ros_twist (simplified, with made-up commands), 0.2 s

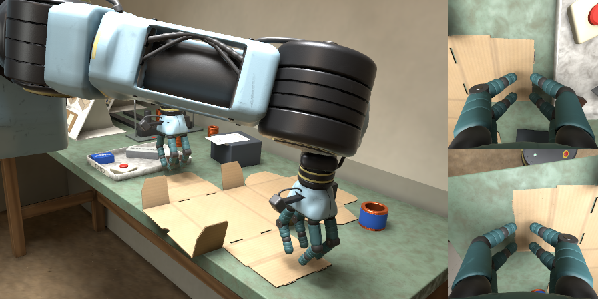R 467 -262 46, 1 6 -100, 3 100 6, 20, tips 19 -18 131, 19 18 131, -19 17 131, -19 -18 131. L 481 241 47, 1 -6 -100, 3 100 -6, 20, tips 18 18 132, 19 -18 131, -19 -18 131, -19 18 131. Base. Camera -54 -715 454, 56 76 -32, 81 -58 4

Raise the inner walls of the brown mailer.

right_twist: {linear: {x: -0.002, y: -0.003, z: -0.003}, angular: {x: -0.02, y: 0.02, z: 0.01}}
right_gripper: {position: 0.020}
right_thumb: {thumb_x: 0.000, thumb_y: 0.000, thumb_z: 0.000}
right_index: {index_x: 0.000, index_y: 0.000, index_z: 0.000}
right_middle: {middle_x: 0.000, middle_y: 0.000, middle_z: 0.000}
right_ring: {ring_x: 0.000, ring_y: 0.000, ring_z: 0.000}
left_twist: {linear: {x: -0.006, y: 0.002, z: -0.004}, angular: {x: 0.03, y: 0.00, z: -0.02}}
left_gripper: {position: 0.021}
left_thumb: {thumb_x: 0.000, thumb_y: 0.000, thumb_z: 0.000}
left_index: {index_x: 0.000, index_y: 0.000, index_z: 0.000}
left_middle: {middle_x: 0.000, middle_y: 0.000, middle_z: 0.000}
left_ring: {ring_x: 0.000, ring_y: 0.000, ring_z: 0.000}
cmd_vel: {linear: {x: 0.000, y: 0.000}, angular: {z: 0.00}}
